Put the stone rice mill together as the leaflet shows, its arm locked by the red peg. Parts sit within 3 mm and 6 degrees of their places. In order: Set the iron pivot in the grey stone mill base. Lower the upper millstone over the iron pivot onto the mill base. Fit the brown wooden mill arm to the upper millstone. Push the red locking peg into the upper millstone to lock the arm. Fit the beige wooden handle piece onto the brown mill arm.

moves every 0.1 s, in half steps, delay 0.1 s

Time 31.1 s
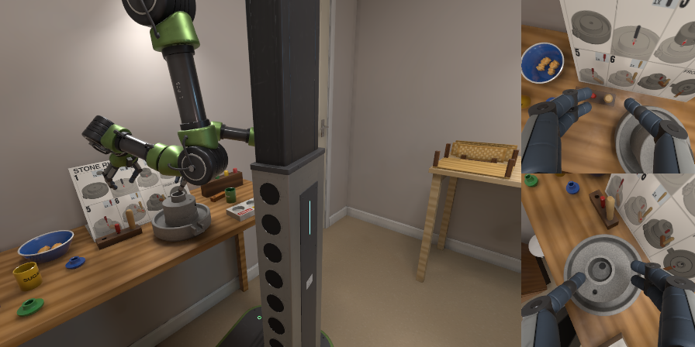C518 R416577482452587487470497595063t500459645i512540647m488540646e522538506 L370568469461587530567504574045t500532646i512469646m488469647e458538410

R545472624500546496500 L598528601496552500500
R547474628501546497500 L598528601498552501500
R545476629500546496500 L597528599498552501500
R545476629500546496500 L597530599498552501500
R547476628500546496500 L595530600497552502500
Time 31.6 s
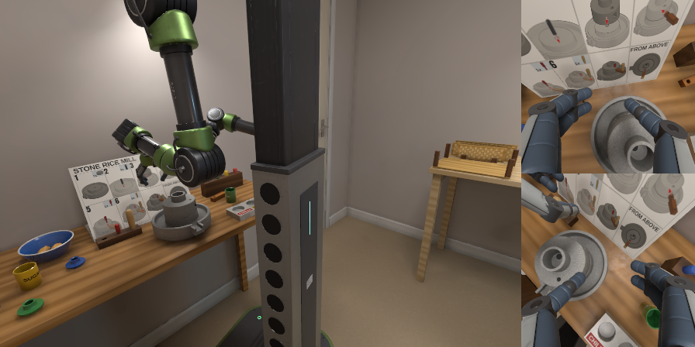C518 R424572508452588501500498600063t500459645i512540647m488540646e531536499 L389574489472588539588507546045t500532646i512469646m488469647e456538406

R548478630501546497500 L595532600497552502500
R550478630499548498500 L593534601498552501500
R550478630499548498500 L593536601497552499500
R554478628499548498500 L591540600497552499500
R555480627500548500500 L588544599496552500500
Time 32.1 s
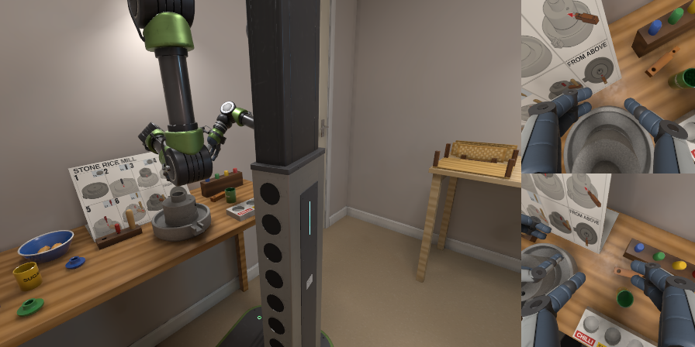C518 R434567536457589516535500594063t500459645i512540647m488540646e527535488 L410582511488589545599509509045t500532646i512469646m488469647e446539413

R557480626500550500500 L586550600496552500500
R559480625501550502500 L583556600496554500500
R562480623504550502500 L580564597496554500500
R566482621505550504500 L574572591495556499500
R567484616505550504500 L567582584493558500500
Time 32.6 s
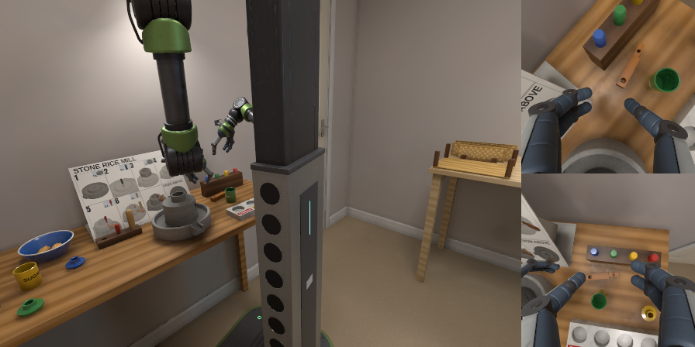C518 R446563561463588529564501577063t500459645i512540647m488540646e518536486 L426594531503590543596509472045t500532646i512469646m488469647e438538432

R562486603505546504500 L551584563492554498500
R555488586505540504500 L532580539494546497500
R538492557504528502500 L517558518495530499500
R522494529 L506534503497516499500
hold
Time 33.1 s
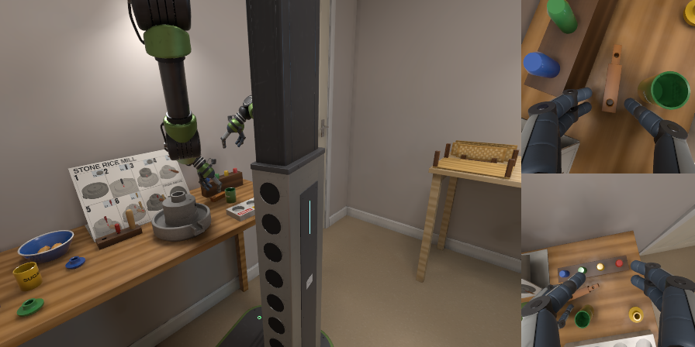C518 R455561577469587539580501560063t500459645i512540647m488540646e513537487 L433608540516592536584507447045t500532646i512469646m488469647e434532448

hold
hold
hold
hold
R502500499
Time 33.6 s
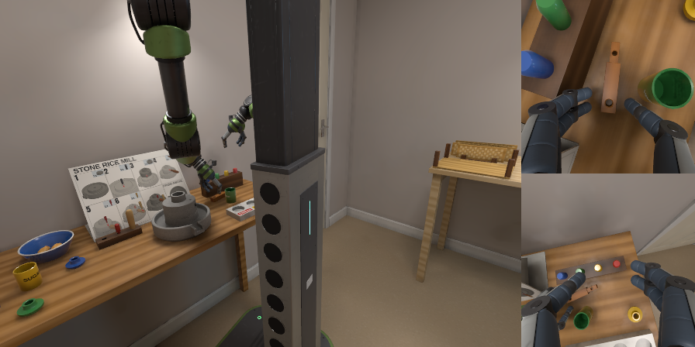C518 R456561578470587540581501559063t500459645i512540647m488540646e513537488 L433609540516592536584507446045t500532646i512469646m488469647e434532450

Lt500497500i500502500m500502500
L504500500t500497499i500501500
L507506500t500498500
L507516500t500498499i500501500
L506524499t500495499i500504499m500504499
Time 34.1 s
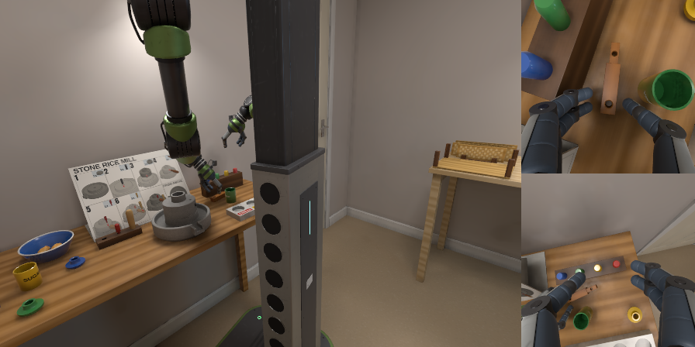C518 R456561578470587540581501559063t500459645i512540647m488540646e513537488 L433610540516592536584507446041t500529645i512470646m488471647e434532450

L503532498t500499500i500500501m500501500
L502536499t500497500i500502500m500503500
L501534497t500502501m500500501
L501528497
L501518497
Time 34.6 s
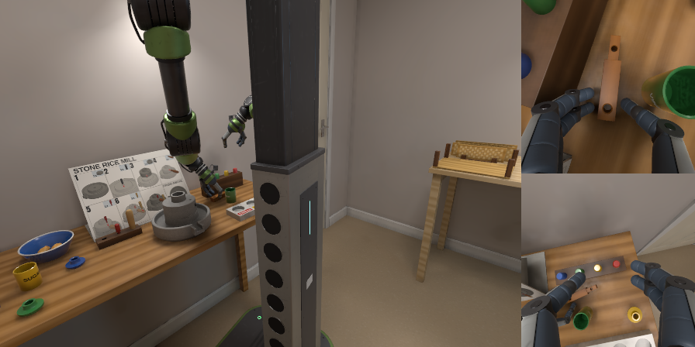C518 R456561578470587540581501559063t500459645i512540647m488540646e513537488 L434616540516592536584507446037t500527645i512473646m488473647e433530453

L501510497
hold
hold
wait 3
Lt500494500i500504501m500506500
L501498495502500499500
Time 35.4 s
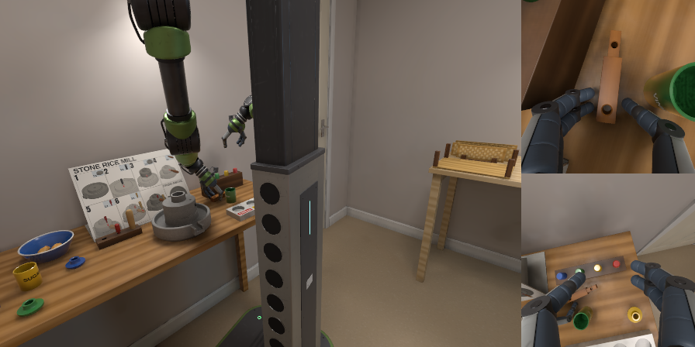C518 R456561578470587540581501559063t500459645i512540647m488540646e513537487 L434618540516592536584507446038t500528646i512473646m488473647e433530454

Li500505500m500506500
Lt500494500i500506500m500506500
Lt500494500i500506500m500506500
Lt500494500i500506500m500506500
Lt500498499i500502499m500502499
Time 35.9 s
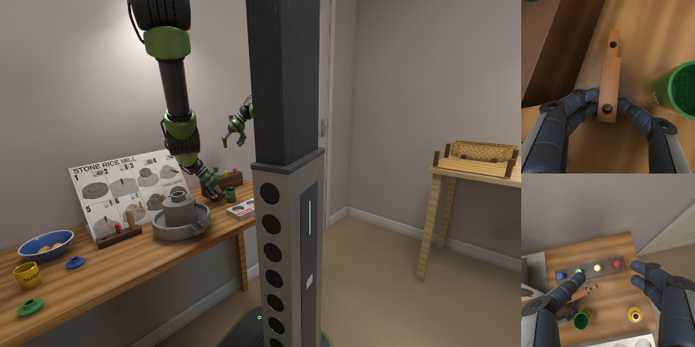C518 R456561578470587540581501559063t500459645i512540647m488540646e513537487 L434618540516592537584507446023t500520646i512480647m488481648e433530454

L501496497t500486494i500510496m500511495
L501480497t500474487i500520492m500521491
L497458495500496500500t500467481i500526488m500527487
L488430484500484500500t500469482m500527488
L476410467500472500500t500470483i500526488
L462398446500462500500t500471484
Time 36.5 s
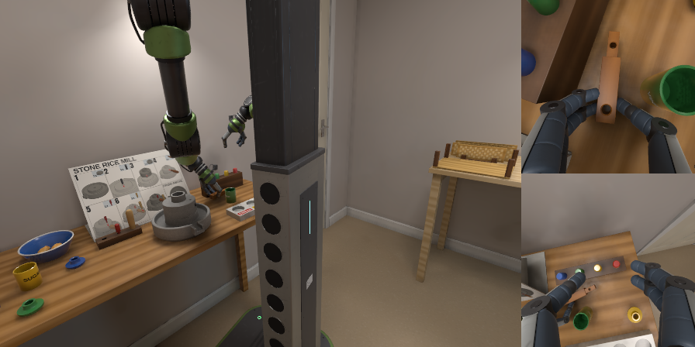C518 R456561578470587540581501559063t500459645i512540647m488540646e513537488 L433613539516592537585506448019t500517644i512480647m488481647e434532450

L449396428500458500500
L439400415500458500500
L433408405500458500500
L428416401500458500500
L428422396500456500500
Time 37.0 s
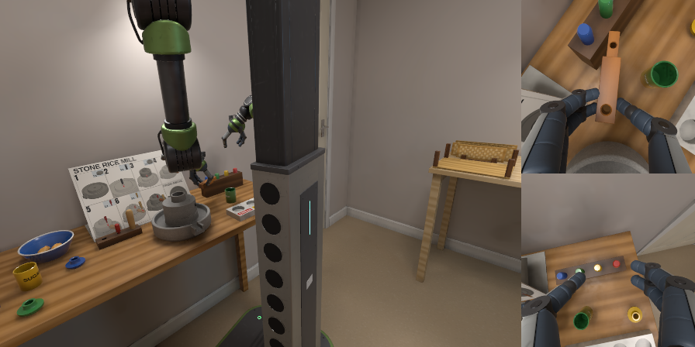C518 R456561578470587540581501559063t500459645i512540647m488540646e513537488 L423593526505592539596506472019t500517644i512481646m488481647e438538430

L426430393500454500500
R501498497 L424436389500452500500
L425444386500452500500
L425450384500450500500
L426458381500448500500
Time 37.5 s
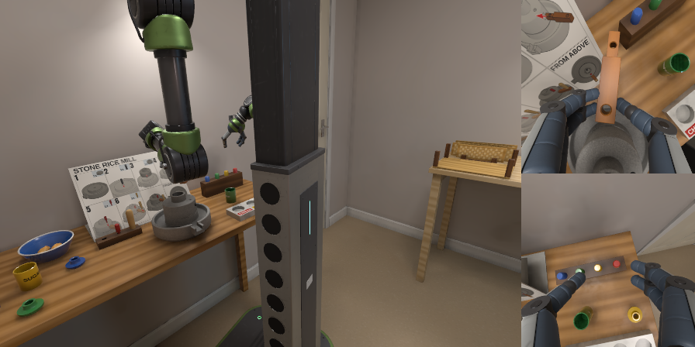C518 R456561578470587540581501559063t500459645i512540647m488540646e513537488 L408579506494592539600506503019t500517644i512481646m488481647e445539414

L425464379498444501500
L426470376498442501500
L428476375498442501500
L429482374498440501500
L430486372498440501500
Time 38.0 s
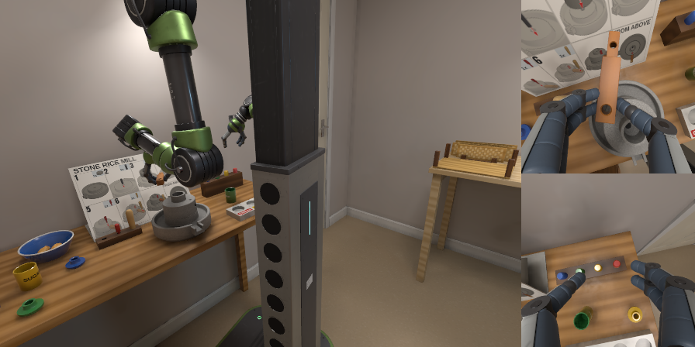C518 R456561578470587540581501559063t500459645i512540647m488540646e513537488 L393572482480592534592505539019t500517644i512481646m488481647e456538406

L430490372498438501500
L432492371498438501500
L432494371498438501500
L433496368498438501500
L434496367498438501500
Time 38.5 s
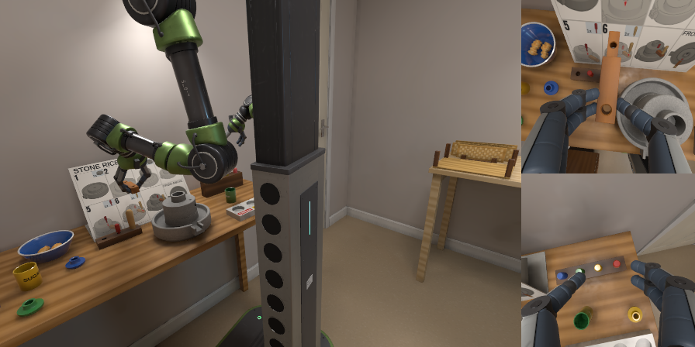C518 R456561578470587540581501559063t500459645i512540647m488540646e513537488 L378570454468592522566505575019t500517644i512481646m488481647e466537410

L434496367498438501500
L436496366498438501500
L436496366498438501500
L438498365498438501500
L438498365498436501500
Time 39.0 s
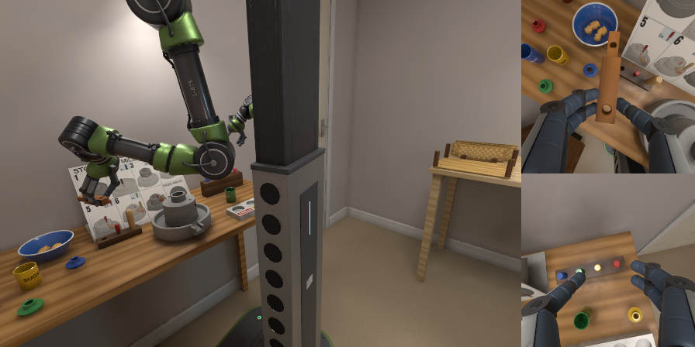C518 R456561578470587540581501559063t500459645i512540647m488540646e513537488 L366569431462592508533505594019t500517644i512481646m488481647e465537416

L440500366498436501500t500471485i500527487m500528487
L443500369498438501500
L450500381498446501500
L459500401498454501500
L472500433498470501500
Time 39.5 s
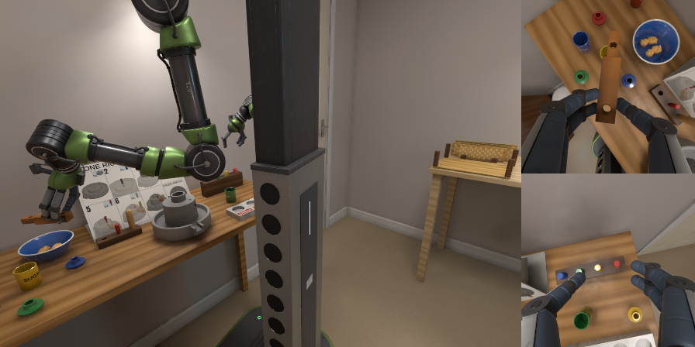C518 R456561578470587540581501559063t500459645i512540647m488540646e513537488 L354569405462592492492505600019t500517644i512481646m488481647e456539418

hold
hold
hold
hold
hold
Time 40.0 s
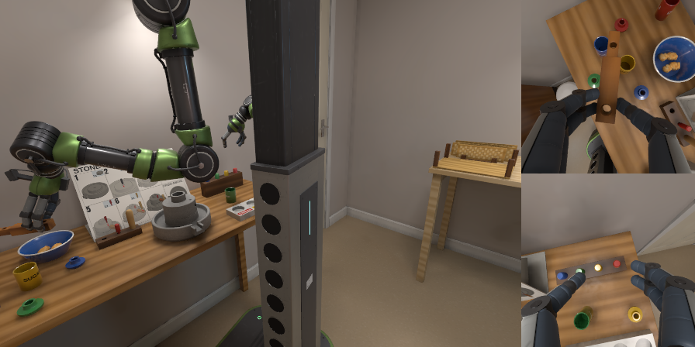C518 R456561578470587540581501559063t500459645i512540647m488540646e513537488 L351569396463592487479506598019t500517644i512481646m488481647e452539417

B497500500
B487499500
B472499500
B458498500
B448498499
